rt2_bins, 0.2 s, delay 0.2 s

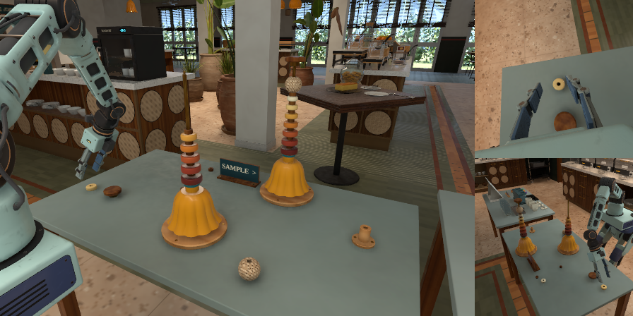R 498 437 87, -7 52 -85, 99 12 -1, 60. Base. Camera -106 -493 524, 81 44 -38, 48 -88 0

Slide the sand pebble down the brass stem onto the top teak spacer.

0 129 130 126 128 128 128 144 128 128 128
